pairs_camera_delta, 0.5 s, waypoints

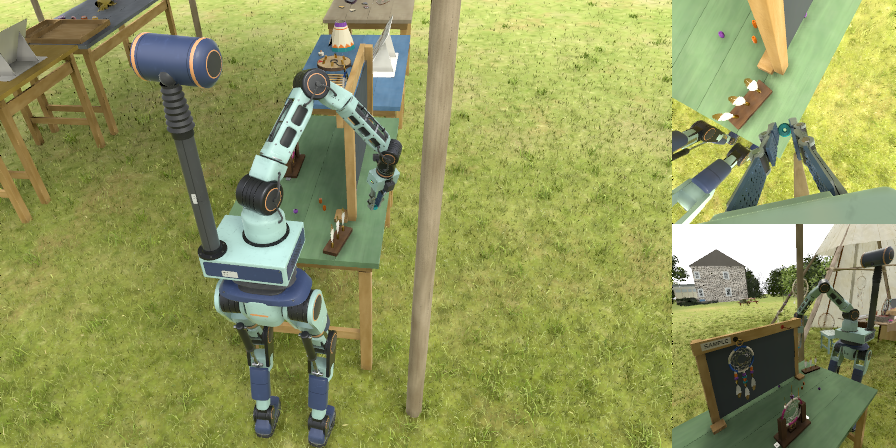R 145 -78 1955, -13 57 81, 84 -38 39, 21. Base. Camera 1360, -5 -78 -62

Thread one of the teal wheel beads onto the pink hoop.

position x=+1 y=+3 z=-128 rotation rx=+0.4 ry=+10.1 rz=+8.7 grip=-6 | base forward=+0 left=+0 turn_left=+0.0
